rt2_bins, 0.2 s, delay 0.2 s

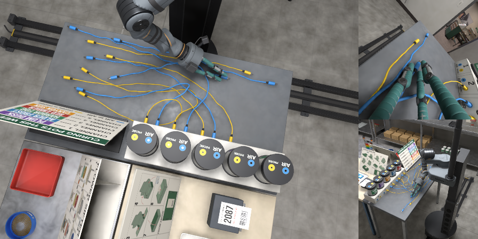R 327 179 22, 10 86 -50, 6 49 87, 24. Base. Camera 773 46 1058, -20 -1 -98, -19 98 3

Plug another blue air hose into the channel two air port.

0 128 128 128 128 128 128 255 128 128 128
